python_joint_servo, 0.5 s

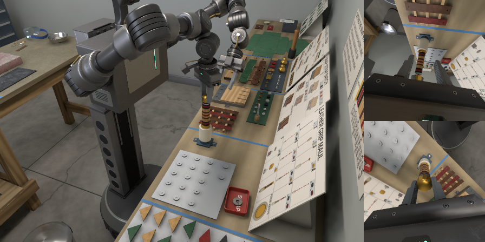R joints 127 0 -102 103 -69 33 133, 432 7 228, 0 0 -100, -88 47 0, 33. L joints 124 53 -118 127 -36 24 86, 432 166 205, 0 -64 -77, 100 0 0, 50. Torso joints 700. Base. Camera 852 -794 787, -45 67 -60, 84 54 -3
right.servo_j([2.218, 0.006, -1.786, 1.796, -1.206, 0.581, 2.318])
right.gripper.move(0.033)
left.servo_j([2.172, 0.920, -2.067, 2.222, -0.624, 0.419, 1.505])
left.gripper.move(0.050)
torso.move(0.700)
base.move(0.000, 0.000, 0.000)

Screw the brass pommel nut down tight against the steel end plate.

right.servo_j([2.218, 0.006, -1.786, 1.795, -1.207, 0.581, 2.318])
right.gripper.move(0.044)
